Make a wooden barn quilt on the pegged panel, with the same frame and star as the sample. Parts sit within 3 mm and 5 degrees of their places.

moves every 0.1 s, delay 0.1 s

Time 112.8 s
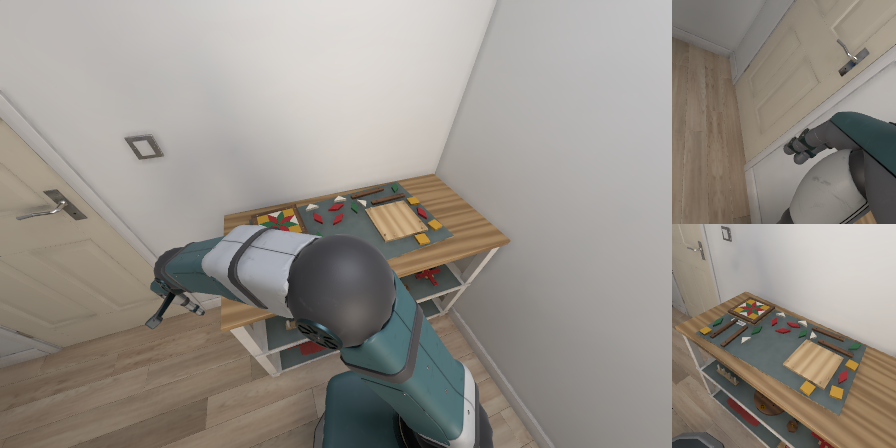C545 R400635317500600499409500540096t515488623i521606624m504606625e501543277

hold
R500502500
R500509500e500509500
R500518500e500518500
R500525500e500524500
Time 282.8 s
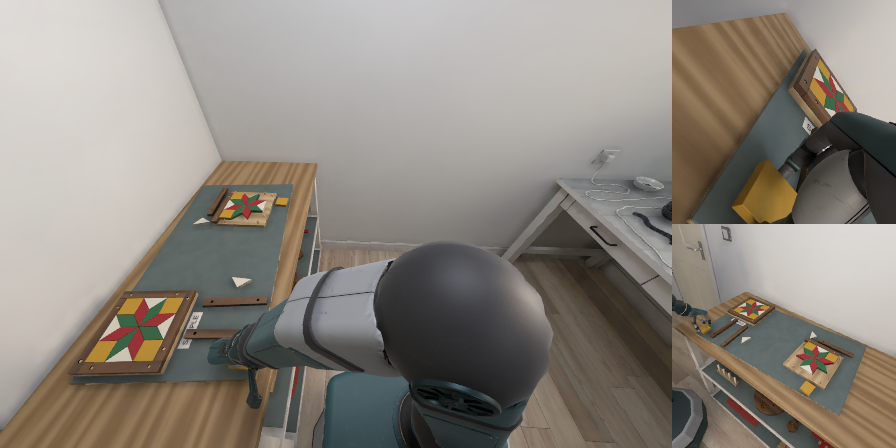C545 R438653291501598519400499506031t515513624i515574625m507543570e519533267

R455480507502499508500
R444491508503499510500
R443498508503499511500
R450500506503499511500
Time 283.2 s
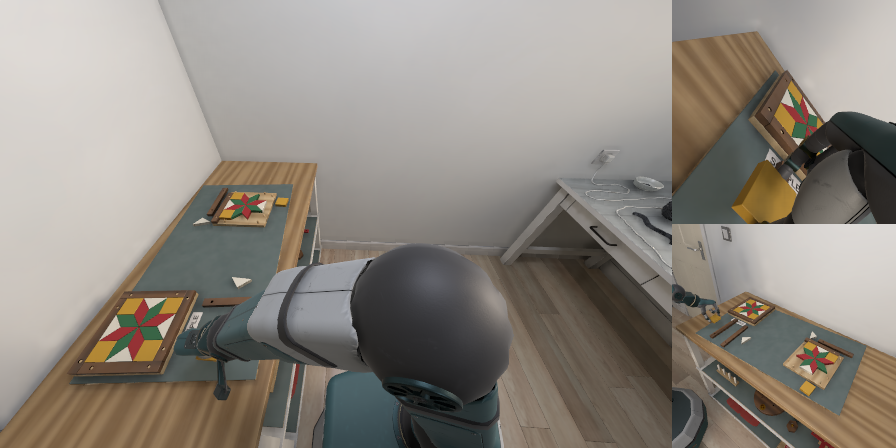C545 R416646294487597522401486504031t515513624i515574626m507543569e511536268

R470501503
R488501500
R498500499500500501500
R501500499500500501500
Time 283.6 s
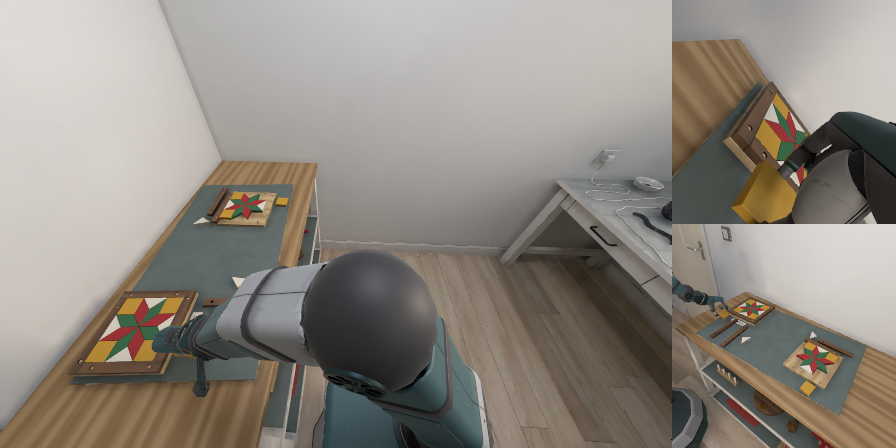C545 R407646295481595523402480503031t515513624i515574626m507543569e506539269

hold
hold
R500499500
B504500500
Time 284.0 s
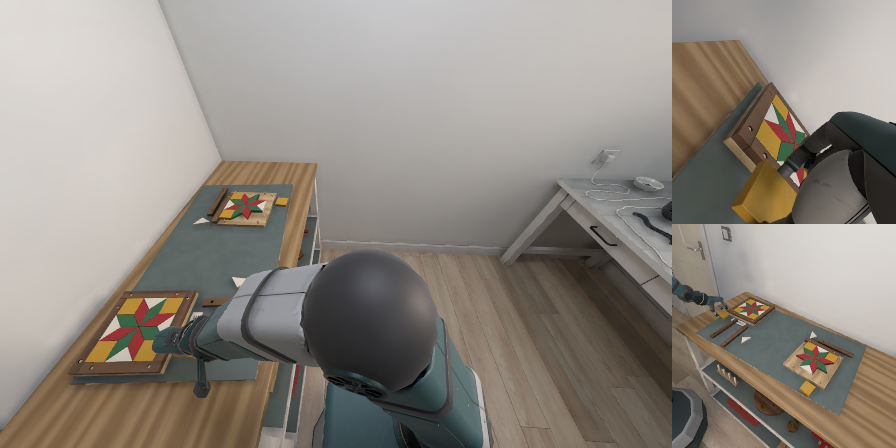C545 R408646295481595523402479503031t515513624i515574626m507543569e506538269

B510500500
B517500500
B524500500
B532500500
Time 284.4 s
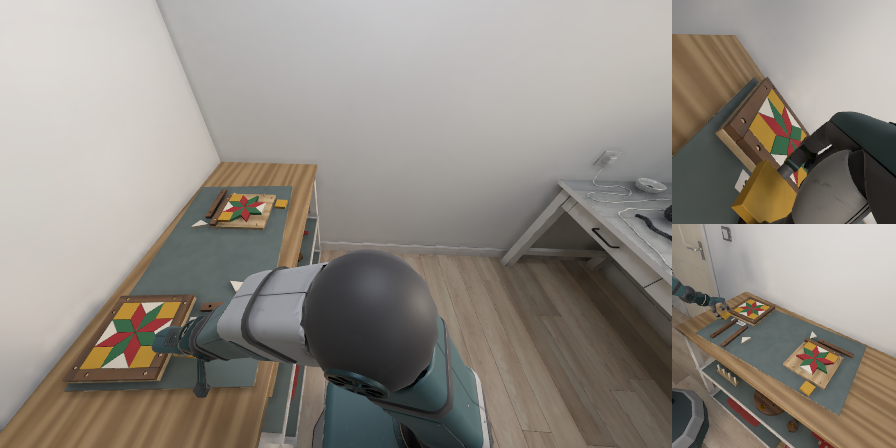C545 R408646295481595523402479503031t515513624i515574626m507543569e506538268

B539500500
B545500499
B550500499
B556500500
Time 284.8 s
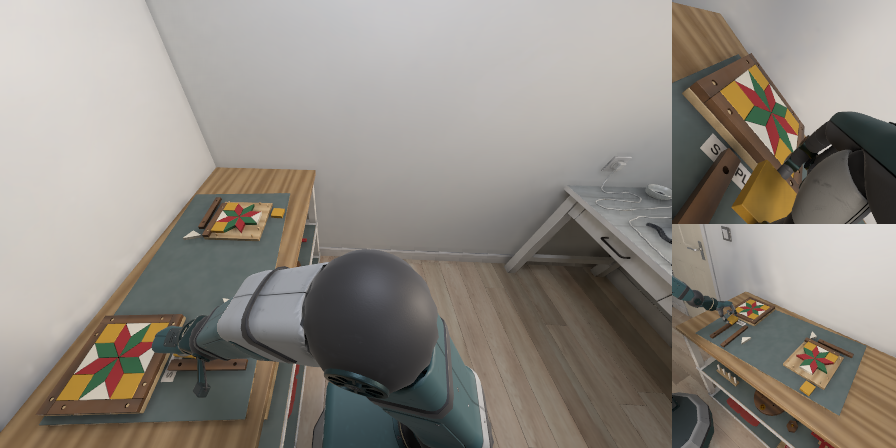C545 R408646295481595523402479503031t515513624i515574626m507543569e506538269

B561500500
B565500500
B568500500
B571500500
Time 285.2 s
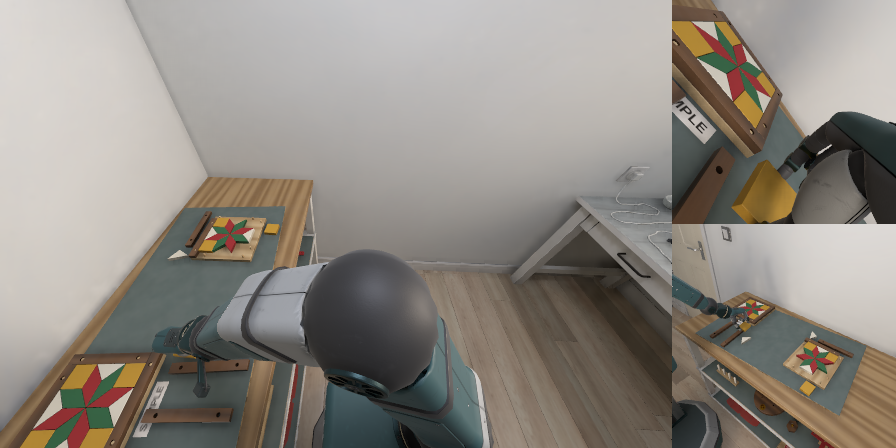C545 R408646295481595523402479503031t515513624i515574626m507543569e506538266

B574500500
B575500499
B576500499
B576500499
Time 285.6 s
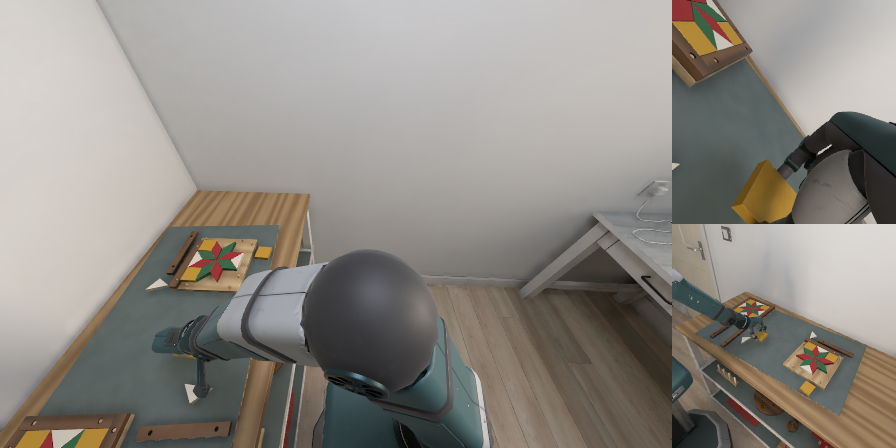C545 R408646295481595523402479503031t515513624i515574626m507543569e506538265

B576500500
B574500500
B573500500
B569500500
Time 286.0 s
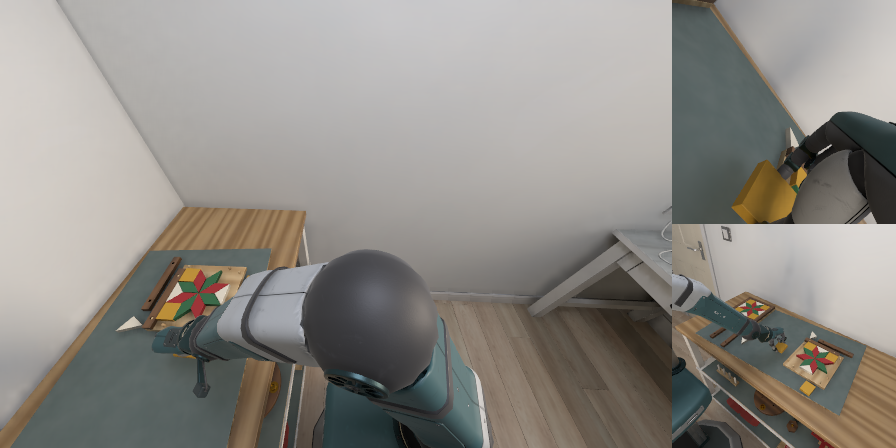C545 R408646295481595523402479503031t515513624i515574626m507543569e506538269

B566500500
B562500500
B558500499
B552500499
